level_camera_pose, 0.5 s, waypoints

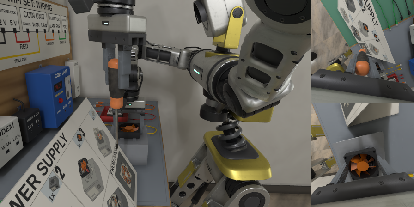R -77 339 644, 0 100 -1, -100 0 -8, 79. L -72 95 388, 1 100 1, -79 0 62, 29. Base. Camera 447, 2 34 94, 100 -6 0
R481585411500600499400500492079 L482524347501600501421500562029 B500500500

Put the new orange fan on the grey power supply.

R481585411500600500400500492097 L482524347501600502421500562000
